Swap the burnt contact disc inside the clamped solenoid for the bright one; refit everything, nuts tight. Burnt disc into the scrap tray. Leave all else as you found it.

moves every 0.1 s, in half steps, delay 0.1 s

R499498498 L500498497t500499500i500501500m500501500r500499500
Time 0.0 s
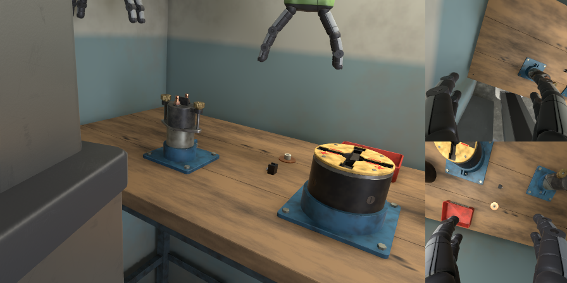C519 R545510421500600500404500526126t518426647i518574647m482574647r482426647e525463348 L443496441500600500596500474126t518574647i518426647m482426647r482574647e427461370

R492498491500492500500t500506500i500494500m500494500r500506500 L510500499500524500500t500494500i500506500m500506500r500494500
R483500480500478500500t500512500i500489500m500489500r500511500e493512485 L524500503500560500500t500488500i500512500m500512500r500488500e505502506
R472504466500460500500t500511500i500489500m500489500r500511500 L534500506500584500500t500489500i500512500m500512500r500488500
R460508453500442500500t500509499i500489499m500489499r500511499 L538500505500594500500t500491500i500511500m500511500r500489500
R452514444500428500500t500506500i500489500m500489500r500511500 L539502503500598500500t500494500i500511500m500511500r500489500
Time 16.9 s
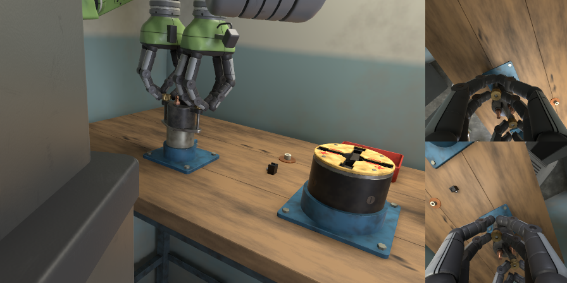C519 R499532404499600500417500444000t518492643i518505643m482516646r482484646e509484329 L476533424500600500583500555000t518507643i518495642m482484646r482516646e436491362

R509498511502396499500t500503499i500495498m500485495r500514494 L490498485500396500500t500506502i500492503m500504499r500496499
R505498512502396499500t500496502i500505503m500496499r500504499 L491498484500396500500
R503498513500396500500t500495502i500507503m500497499r500503499 L496500483500396500500t500502500i500497501m500507497r500493497
R500498513500400500500i500506502 L499500483500400500500t500494498i500508497m500515494r500485494
R498498513500410500500t500503499i500496498m500490497r500511496 L500498484498410501500t500490496i500514494m500520492r500480492
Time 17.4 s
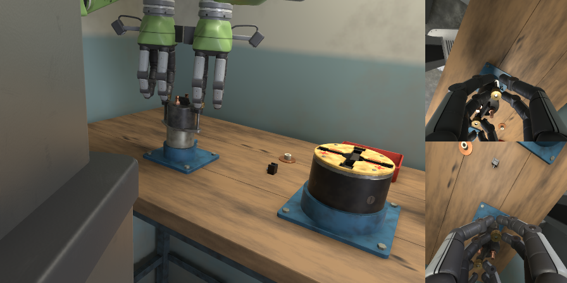C519 R501532408500600499500499400004t518489645i518509645m482517646r482483646e509479332 L474533420500600500500500600007t518512645i518489645m482484646r482517646e434490358

R496498508500426500500t500509496i500487494m500482493r500519493e498482510 L501498489498426501500m500519492e502494499
R497498503503458500500t500510495i500486493m500481492r500520492 L499498493500458500500i500507496
R497498500503486500500t500506497i500490495r500519492 L499498496t500502501i500498501m500510497r500490497
R499498498t500499500i500500501m500491497r500510496 Lt500506502i500492503m500504499r500497499
Rt500495502i500507503m500498499r500504499 L499498498500500500500t500506502i500492503
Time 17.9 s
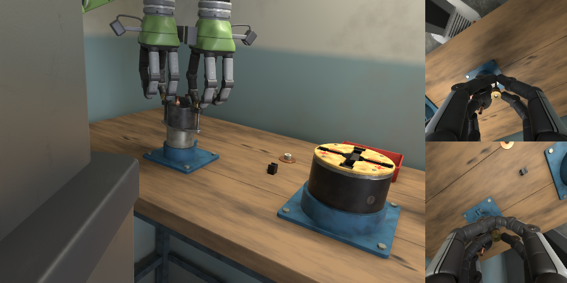C519 R500532410500600500543500410000t518493643i518505642m482515646r482483646e509476333 L475532418500600500457500590000t518508644i518494643m482484646r482516646e433489356

Rt500495502 Lt500502501i500497501m500507497r500493497
Rm500497499r500504499 Lt500497499i500504498m500511496r500489496
R500500497500506500500t500496501i500505501m500498499r500502499 L499500498500506500500t500499499i500502499m500508497r500492497
R500500494500518500500t500494501i500507501m500501500r500499500 L497500500500518500500t500505501i500495501m500501499r500499499
R501498489500552500500t500492501i500509501m500504500r500497500 L497498505500552500500t500510502i500488503m500496500r500504500
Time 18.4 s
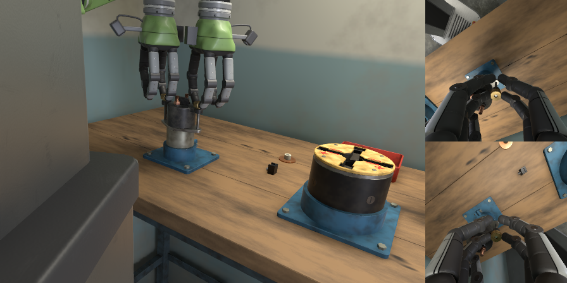C519 R500532410500600500540500408009t518487646i518512645m482517646r482483646e509476333 L474532418500600500460500592003t518511644i518491643m482484646r482517646e433489356

R501498486500586500500m500504501r500497500 L496498511500586500500t500509502m500496500
R500500484500602500500i500505501r500497500 L499500514500602500500m500496500r500504500
R497500481500606500500r500499500 L502500514502606499500r500502501
R493498482500606500500 L503498513502606499500m500499500
R490498485500604500500 L506496510500604500500
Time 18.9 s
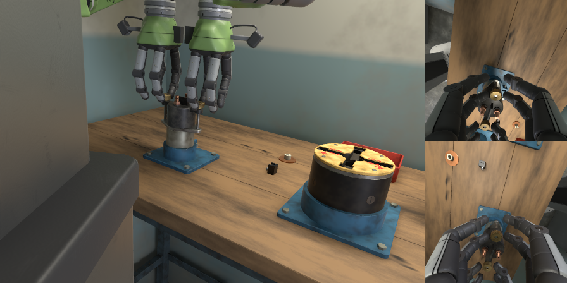C519 R500532406500600501457500410025t518480646i518521647m482521647r482479646e509481330 L475533422500600500543500591024t518520646i518480646m482479646r482521646e434490359

R487500488498604501500 L511498509500604500500r500499500
R485500489498604501500 L512498508500604500500
R488500492499594498500 L512498505502594499500
R488500495500578500500 L511498501502578499500
R492498496500546500500e500500503 L506498498500546500500e504502502
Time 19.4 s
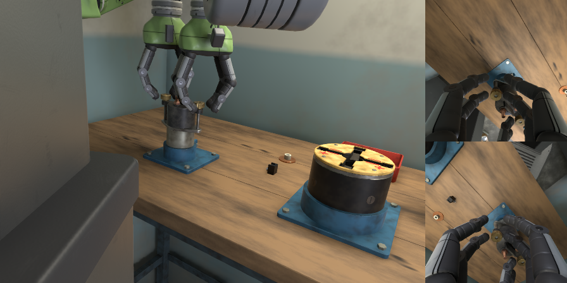C519 R497533404500600500402500480025t518480646i518521647m482521647r482479646e509486329 L478532425500600500598500520025t518521646i518480646m482479646r482521647e437490362

L500498497500516500500
hold
hold
R499498498500498500500t500503500i500497500m500497500r500502500 L499500498500498500500t500498500i500502500m500502500r500497500
R500498500500496500500t500505500i500495500m500494500r500505500 L499500498500496500500t500495500i500504500m500504500r500494500
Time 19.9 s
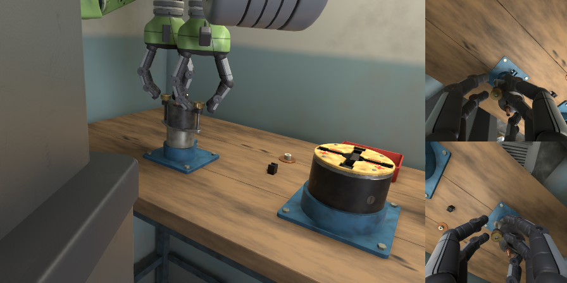C519 R497532403500600500400500493025t518480646i518521647m482521647r482479646e509486329 L478532425500600500600500506025t518521646i518480646m482479646r482521647e437491362

R500498500500496500500i500495500 L499498498500494500500m500504500
R499498498500494500500t500505500i500495500m500494500r500505500 L499498498500494500500t500495500i500504500m500504500r500494500
R500498497500488500500t500501500i500499500m500497499r500501500 L496498498500490500500i500504500m500504500r500500499
R503500497500478500500t500503499i500494498m500492497r500506498 L495498497500478500500t500499500i500501500m500501500r500497499
R508500501500448500500t500507497i500488495m500486494r500513495 L490500495500446500500t500497499i500505498m500507498r500491497
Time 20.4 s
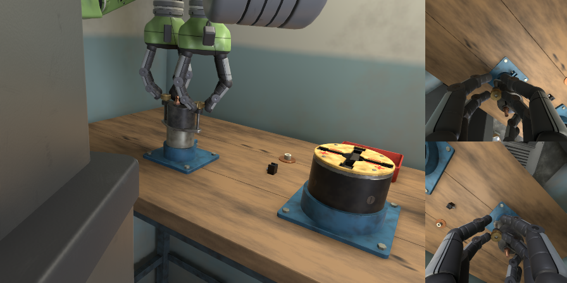C519 R497532403500600500401500485013t518486646i518515647m482517647r482482647e509485329 L478532425500600500599500515013t518514646i518485646m482483647r482518647e437490363

R511498504500414500500t500512494i500482491m500479490r500520491 L486498493500414500500t500493497i500511495m500513495r500483494
R512498505500398500500i500486493 L485498489500400500500t500488494i500517492m500520491r500478490
R512498508501396502500t500505497i500492496 L487498488500396500500
R509498511503396500500t500498501i500502501m500489496r500510496 L488498486500396500500t500495498i500508497
R505498512502398499500t500494502i500507503m500495498r500503499 L490498485501396502500t500502501i500499501m500509497r500488496
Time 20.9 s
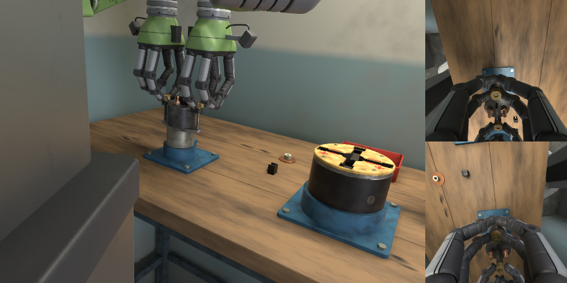C519 R500533405499600500445499417000t518492643i518504642m482516646r482484646e509482329 L475533423500600500555500583000t518507643i518495642m482484646r482516646e435490360

R503498513502398499500t500495502i500507503 L493498482501396502500t500506502i500493503m500503499r500494498
R499498514500398500500t500499501i500503502m500492498r500507498 L496498483500400500500t500505502
R498498513500410500500t500506498i500492497m500484494r500515494 L500500484500410500500t500501501i500497501m500507498r500491497
R496498508500428500500t500510496i500486494m500479491r500520492 L500500487500428500500t500494498i500507497m500514494r500483493
R497498503502458499500i500488494 L501498492500458500500t500490496i500513494m500519492r500478491
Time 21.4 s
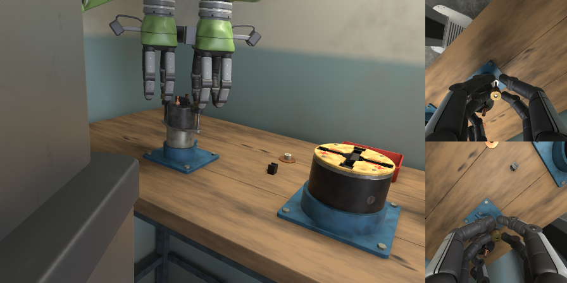C519 R501532409500600499531499405000t518491644i518506643m482516646r482483646e509478333 L474533419500600500468499595006t518511645i518490644m482483646r482516647e433488356

R497498500t500502499i500496498m500484493r500515494 Lt500492496
R499498498501498502500t500495502i500506502m500495498r500505499e500492500 Lt500498498i500504498m500515494r500483493e501502502
Rt500494502i500508503m500496499r500504499 Lt500505502i500494503m500505499r500493498
R499498498500500500500 Lt500506502i500492503m500504499r500494498
Rt500503499i500497499m500488496r500511496 Li500493503m500504499r500494498
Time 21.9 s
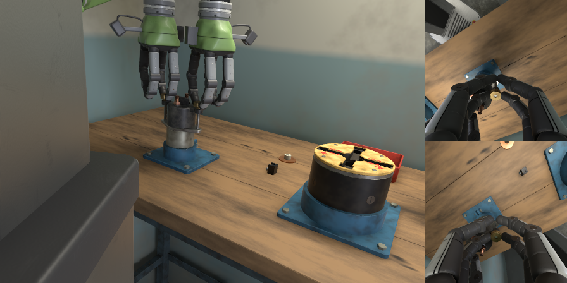C519 R500532410499600500543500410005t518488645i518509644m482516647r482483646e509476333 L474532418499600500457500590000t518509644i518493643m482483646r482516647e433488356

Rt500507497i500491496m500484494r500515494 Lt500501500i500499500m500507497r500491497
R500498497500506500500t500503499i500495498m500489496r500510496 L499500498499506498500t500501500i500499500m500505498r500494498
R500498494500518500500t500494502i500507502m500498499r500502499 L497498500499518498500t500505501i500495501m500500499r500500499
R499500490500552500500t500488503i500515504m500504500r500497500 L497498505500552500500t500508502i500491502m500497501r500504500
R501500486500588500500m500505500r500496500 L496498511501586502500i500491502m500496501r500504500
